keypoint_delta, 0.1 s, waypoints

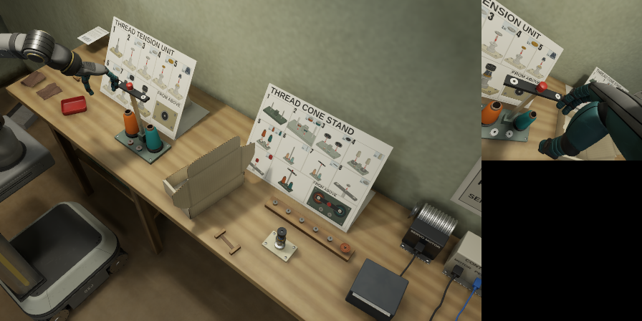R -402 796 914, 0 100 4, 94 -1 35, 50, tips 12 8 105, 20 71 106, 6 70 105. Base. Camera 1108, 0 78 63, 100 0 0

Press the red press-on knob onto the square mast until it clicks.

done
